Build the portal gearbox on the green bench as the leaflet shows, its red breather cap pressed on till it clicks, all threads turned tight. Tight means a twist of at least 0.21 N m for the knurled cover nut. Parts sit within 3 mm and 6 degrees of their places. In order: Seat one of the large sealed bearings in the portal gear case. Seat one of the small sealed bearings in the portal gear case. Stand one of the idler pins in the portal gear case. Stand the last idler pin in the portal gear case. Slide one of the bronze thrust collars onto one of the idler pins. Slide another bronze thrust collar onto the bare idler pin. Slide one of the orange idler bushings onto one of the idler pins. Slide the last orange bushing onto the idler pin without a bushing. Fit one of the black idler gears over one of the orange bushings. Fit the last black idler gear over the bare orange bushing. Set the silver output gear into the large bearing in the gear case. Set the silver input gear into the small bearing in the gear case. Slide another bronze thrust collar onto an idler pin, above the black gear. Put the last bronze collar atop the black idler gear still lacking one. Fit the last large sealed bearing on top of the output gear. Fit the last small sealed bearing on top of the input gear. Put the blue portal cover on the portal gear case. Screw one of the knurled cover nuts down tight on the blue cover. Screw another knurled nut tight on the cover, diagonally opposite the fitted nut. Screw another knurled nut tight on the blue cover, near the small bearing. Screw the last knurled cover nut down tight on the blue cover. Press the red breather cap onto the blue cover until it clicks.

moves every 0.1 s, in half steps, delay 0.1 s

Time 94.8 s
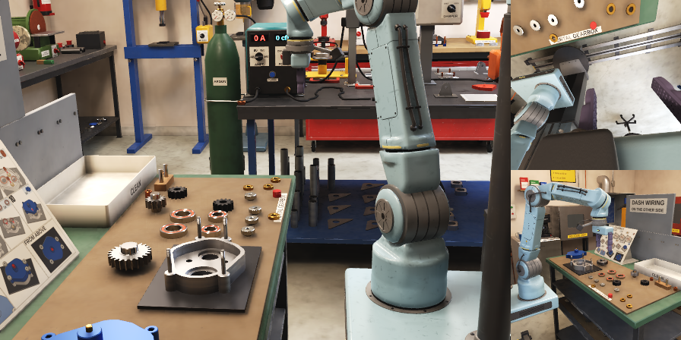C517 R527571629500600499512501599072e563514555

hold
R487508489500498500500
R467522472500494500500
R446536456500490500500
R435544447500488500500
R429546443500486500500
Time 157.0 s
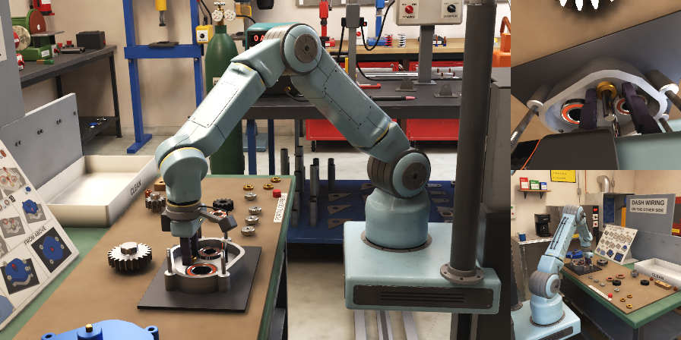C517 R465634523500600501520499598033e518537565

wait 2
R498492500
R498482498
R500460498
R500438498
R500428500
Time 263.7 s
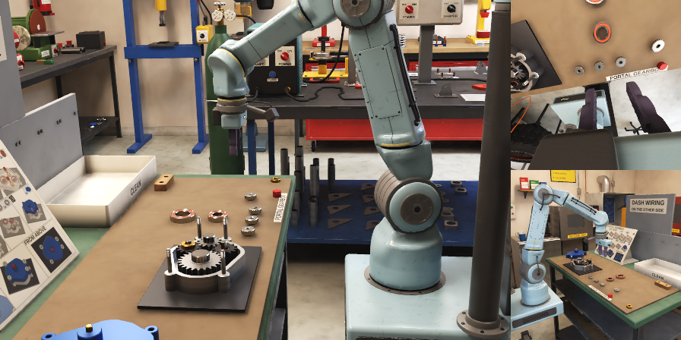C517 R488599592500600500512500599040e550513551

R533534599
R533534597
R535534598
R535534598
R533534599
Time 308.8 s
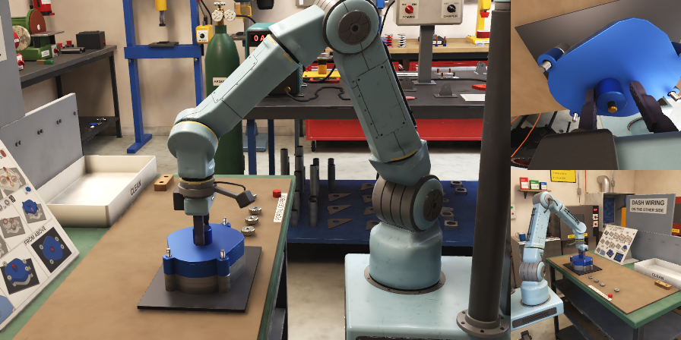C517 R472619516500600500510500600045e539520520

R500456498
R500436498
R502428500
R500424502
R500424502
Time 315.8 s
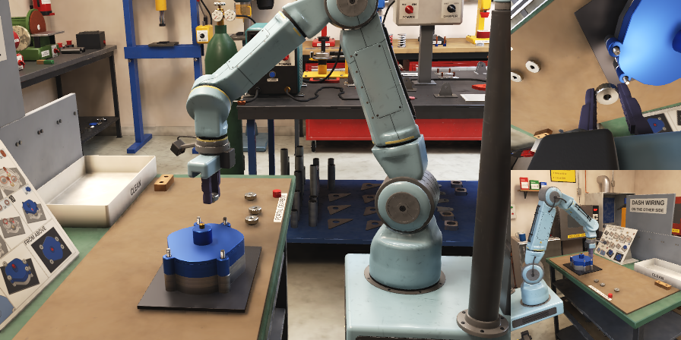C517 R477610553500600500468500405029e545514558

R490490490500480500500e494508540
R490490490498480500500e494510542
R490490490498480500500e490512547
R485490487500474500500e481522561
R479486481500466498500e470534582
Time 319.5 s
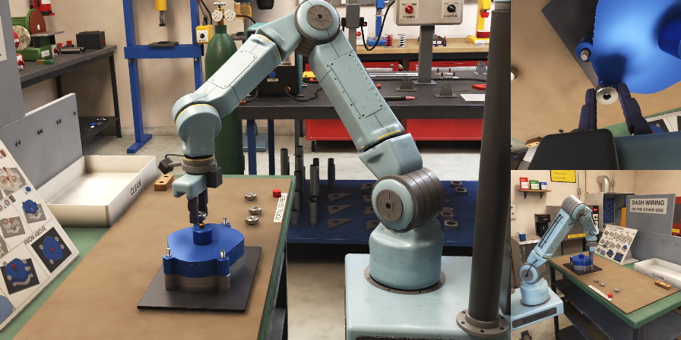C517 R471619546500600500444500417028e532526582

R510500492500608500500
R508500490500608500500
R505500488500608500500
R505498486500608500500
R503498486498608500500
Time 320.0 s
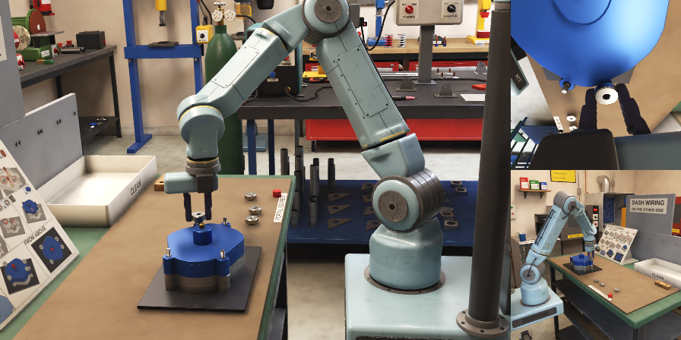C517 R473619543500600500400500505027e534521570

R499498486498606500500
R497498488498606500500
R495498488498606498500
R494498490498608498500
R492498492500604500500e493500478
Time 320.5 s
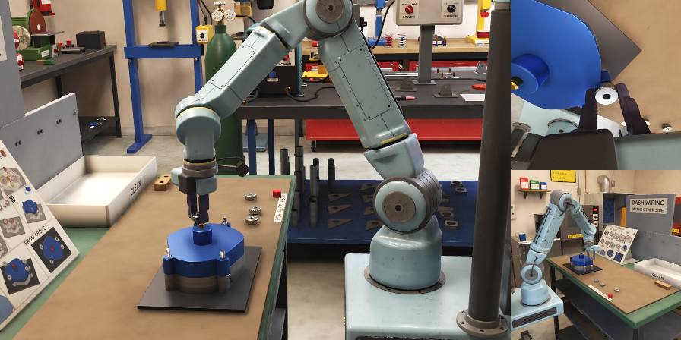C517 R471619540500600500452500588027e534519561

R492498494500606500500
R490498496498606500500
R490498498498608500500
R490498502498610500500
R490498504498614500500
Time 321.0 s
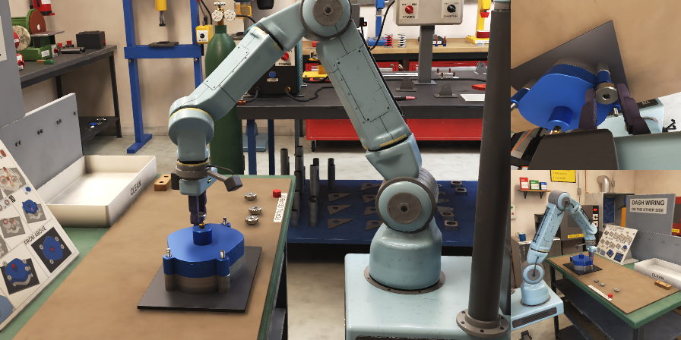C517 R468619540499600501549500587027e532519555

R492500506498614500500
R494500508496612500500
R496500510496614500500
R498500510498610500500
R503500512498612500500e504498490
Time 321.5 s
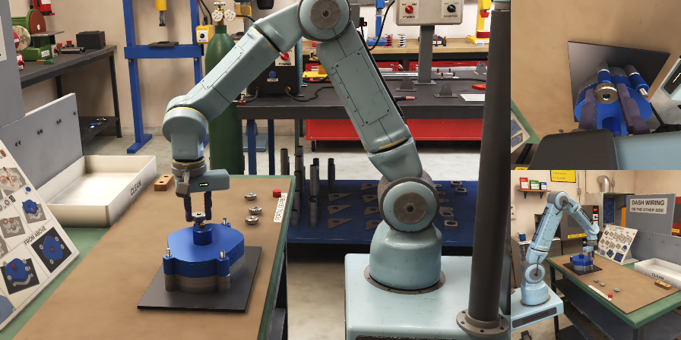C517 R466619543500600501600500499027e531519549

R505500512498610500500
R506500510498610500500
R510500510498614500500
R512500507498610500500
R512500505500606500500
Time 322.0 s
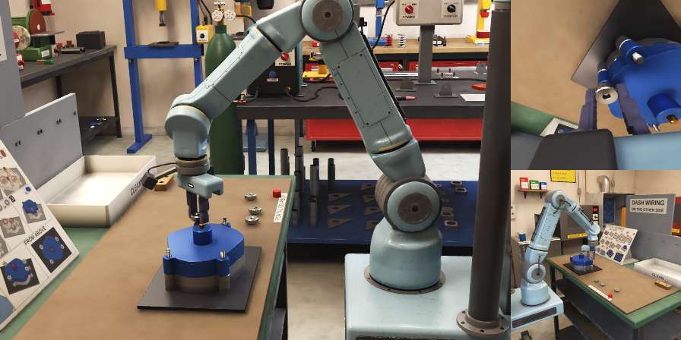C517 R468619546500600500548500412027e533518545

R512500503500586500500
R508500502498556500500
R506500500498536500500
R506500500500530500500
R506500500500530500500
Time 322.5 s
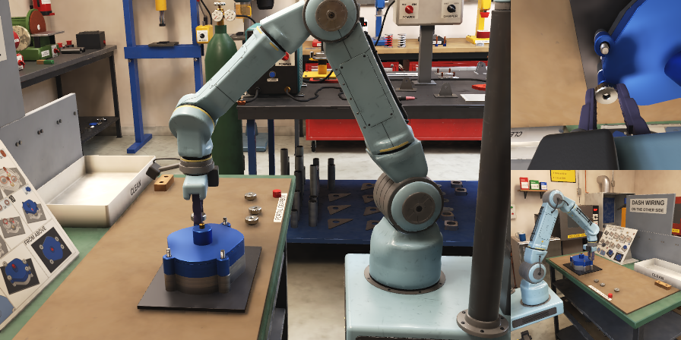C517 R469619546500600500495500400027e534518542

R506500500498530498500
R506500500500530498500e501500478
R506500500500528500500
R504500500500516500500
hold
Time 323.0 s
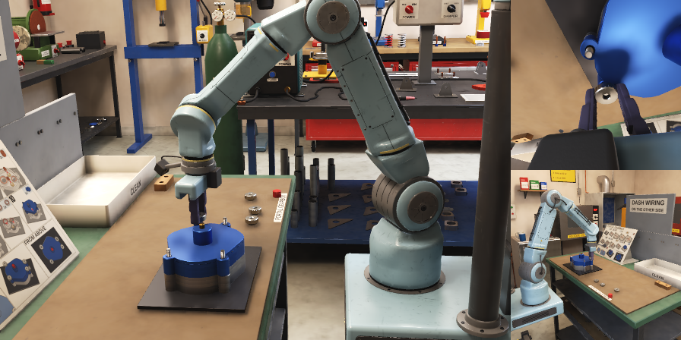C517 R470619546500600500470500405027e535518537

hold
R502500500500500500510
hold
hold
hold
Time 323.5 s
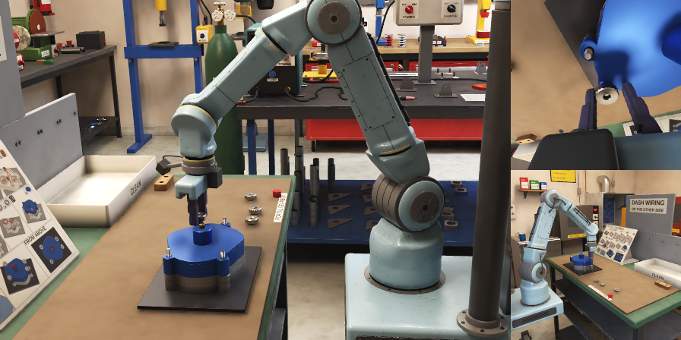C517 R471619546500600500469500405037e535518536

R500500500
R500500502e500502494
R500500504500492500500e498502492
R494500504500454500500
R488500505500414500500
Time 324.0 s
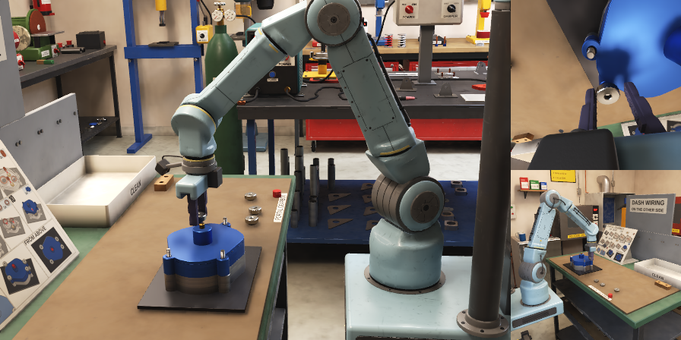C517 R470619547500600500484500401037e534518536

R484500501500394500500
R484500495502388500500
R484500493502388500500
R486500491500388500500
R489500486500388500500
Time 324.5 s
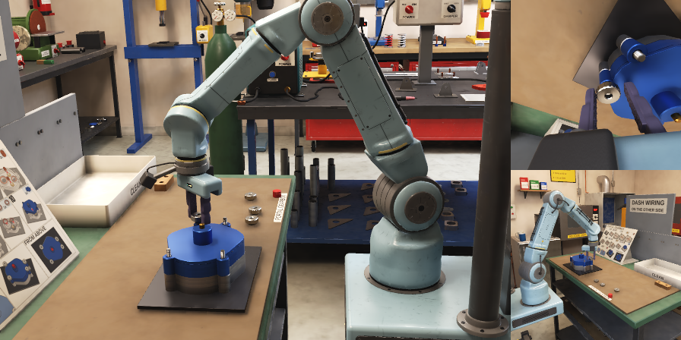C517 R466619546500600500577500436037e532519541

R493500484502388500500
R495500484502388500500
R499500482500388500500
R503500482500388500500
R507500484502388500500
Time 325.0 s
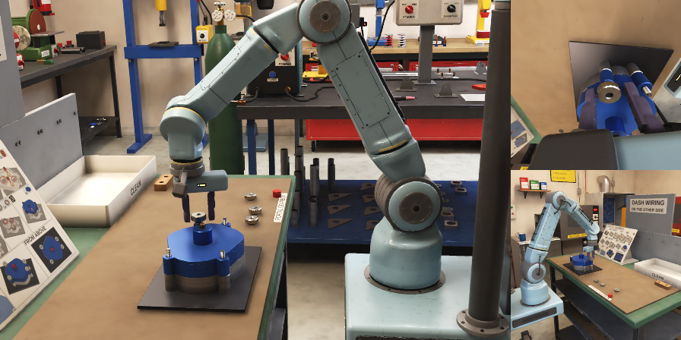C517 R465619541500600500593500537037e531519545

R509500488502388500500
R514500489502388500500
R516500491500388500500
R516500493500392500500
R516500499502394500500e509498526
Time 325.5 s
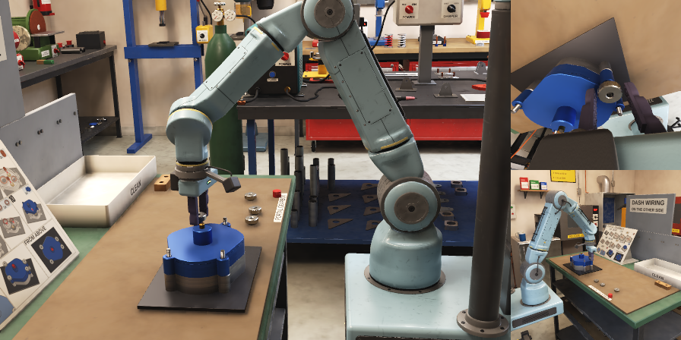C517 R469619538500600500514500599037e533518550

R516500501502392500500
R516500505500392500500
R514500507500396500500
R513500511502396500500
R511500514502398500500
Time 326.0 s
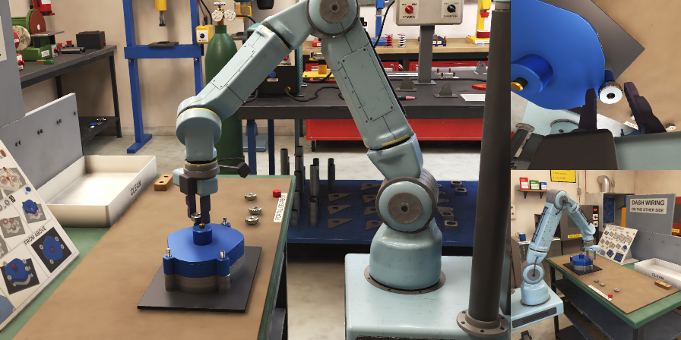C517 R473619540500600500423500564037e535518556

R507500514500398500500
R505500516500398500500
R501500516500400500500
R499500516500400500500
R495500516502394500500
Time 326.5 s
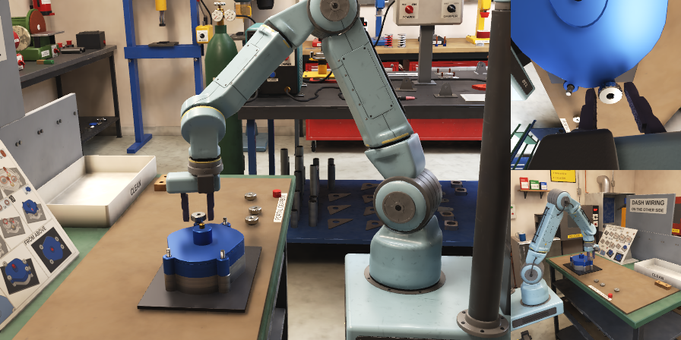C517 R474619544500600500404500472037e536518564

R493500514502394500500
R488500511500392500500
R484500509500390500500e484520547
R488500503500416500500
R494500498500462498463
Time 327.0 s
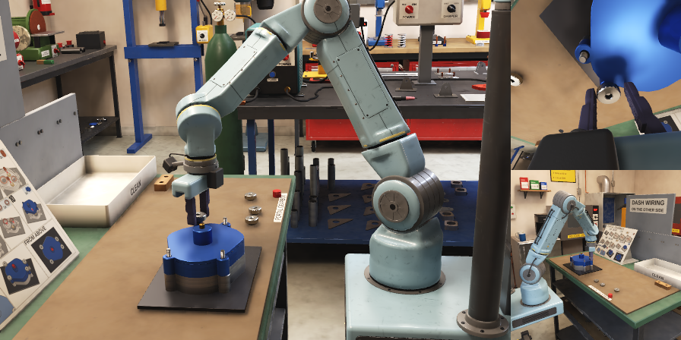C517 R471619547500600500467500406037e533522573

R498500496
R498502498500500500500
hold
hold
R502502498500530500500
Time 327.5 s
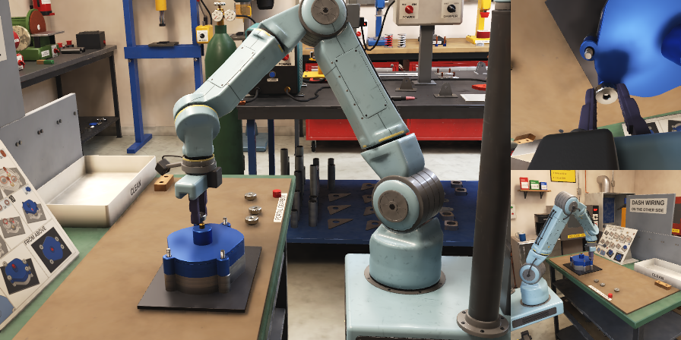C517 R471619546500600500471500404027e533523574

R508502496500574500500
R510502494500600500500
R508502492500608500500
R506502490500606500500
R504502490500606500500
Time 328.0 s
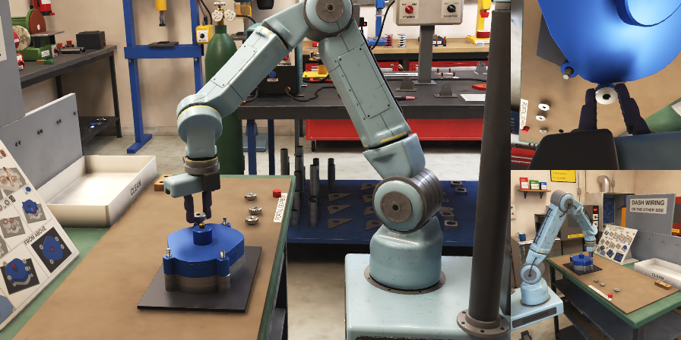C517 R472619544501600500408501460027e535519565

R501502488498608500500
R499502488498606502500
R497502488500606500500
R496500490500606500500
R496500490500606500500
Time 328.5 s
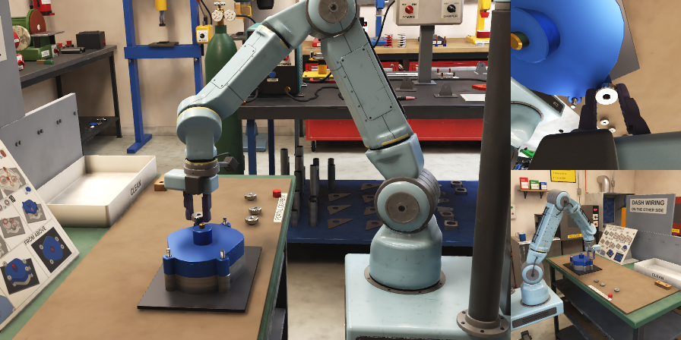C517 R472619541500600500418500557027e535518557

R494500492500606500500
R492500494498608500500
R492500496498608500500
R492500498498610500500
R492500500498608498500
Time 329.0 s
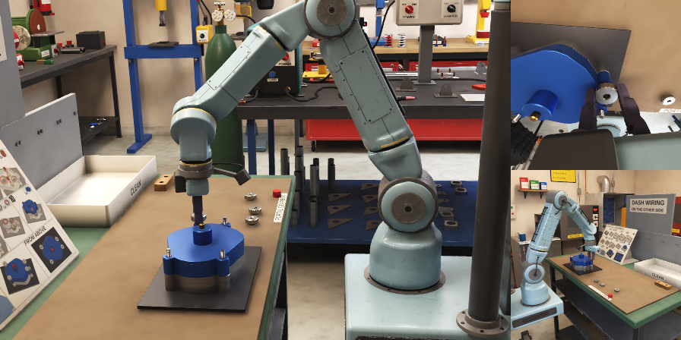C517 R469619540499600500505500600027e534518551

R492502502498608498500
R492502504498610498500
R494502506498614498500
R496502508498614500500
R498502508498612500500
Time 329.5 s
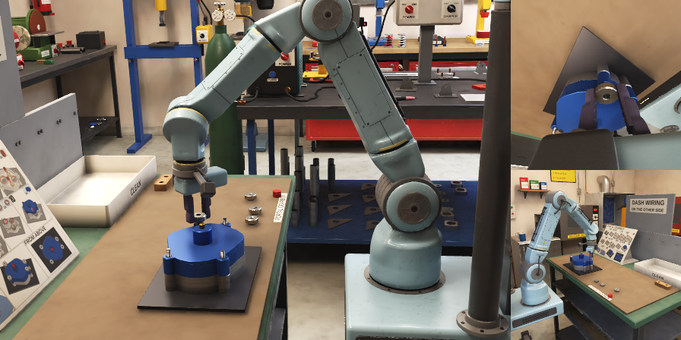C517 R466619542500600501589500545027e532519545

R500502510496612500500
R502502510498612500500
R504502510498614500500e502500490
R506502508498612500500
R508502508498610500500
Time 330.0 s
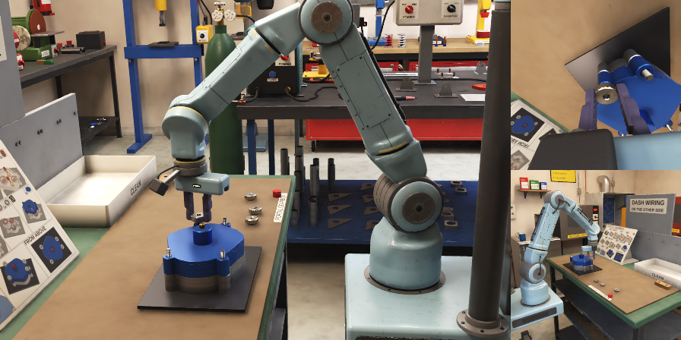C517 R467619545500600501582500443027e532519541

R510502506498612500500
R512502503498612500500
R512502499498610500500
R512502497498608500500
R510502498500588500500
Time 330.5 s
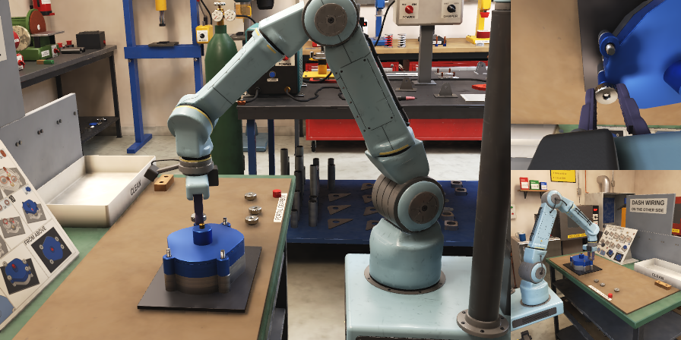C517 R470619546500600500491500400027e534519536

R504502498500548500500
hold
hold
R500500500500500500500
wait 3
R500500500500500500510
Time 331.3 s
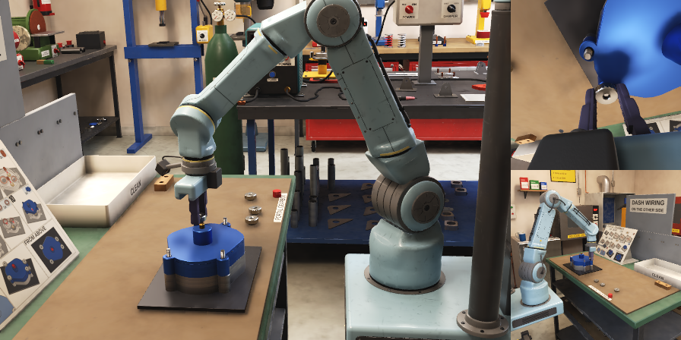C517 R471619546501600500469501405027e535519534

hold
hold
hold
hold
R500500502
R500502504500498500500
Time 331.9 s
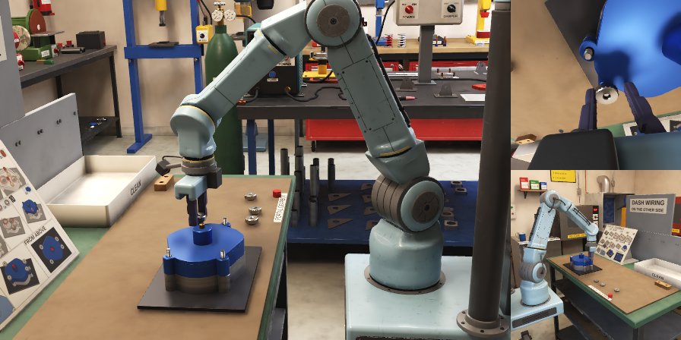C517 R471619546501600500469501405037e535518534

R498502506500470500500
R490500504500428500500
R484498503500400500500
R484500499500392500500
R486500495500388500500
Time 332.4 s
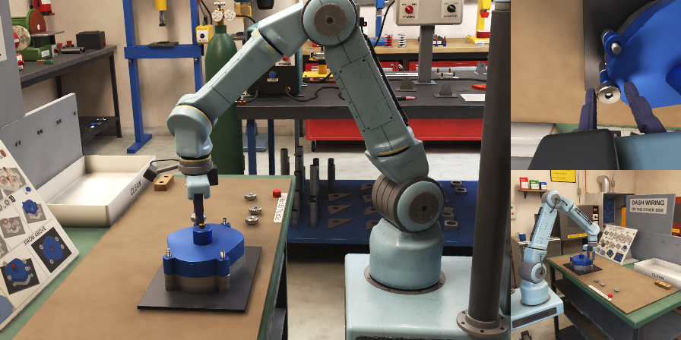C517 R468619547500600500536500407037e533519538

R486500491500386500500
R487500487500388500500
R491500484500390500500
R495500484502386500500
R497500484502388500500
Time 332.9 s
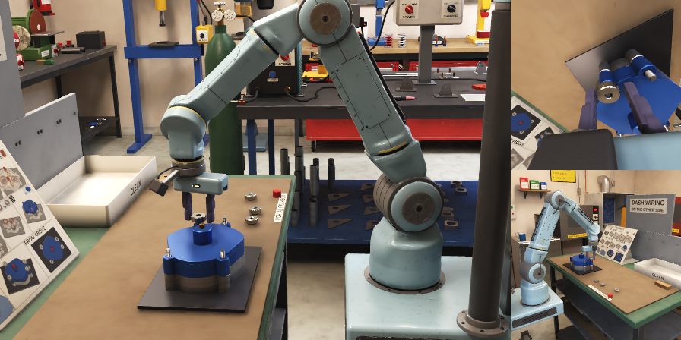C517 R465619544500600500599500488037e531519543

R501500482500390500500
R505500484500390500500
R509500486500390500500
R511500487502390500500
R514500491502388500500
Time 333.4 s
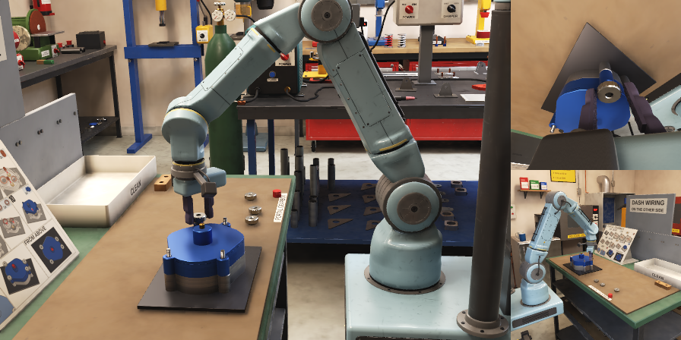C517 R467619539500600500559500581037e532519547

R516500493500390500500
R518500497500392500500
R516500499502394500500
R516502503502392500500
R514500507500396500500
